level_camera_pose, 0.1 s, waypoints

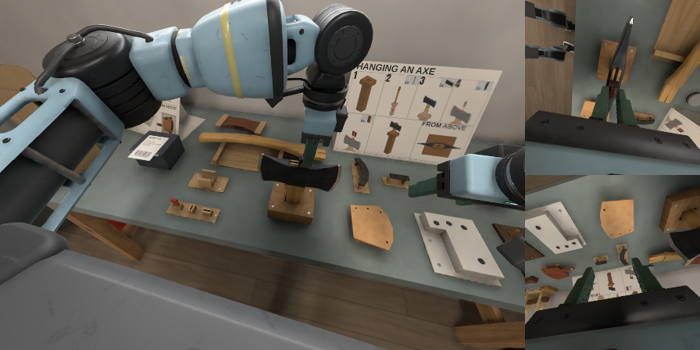R 300 262 189, 11 87 47, -97 1 22, 64. L 98 279 301, 0 100 -2, 22 2 98, 15. Base. Head 15 48. Camera 480, 0 75 66, 100 0 0
R575566297511587547403501522064 L525570325500600498522502598015 B500500500 E500500

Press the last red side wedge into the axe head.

R575566297512588547403501522064 L516562324500600499522501598018 B500501500 E499500
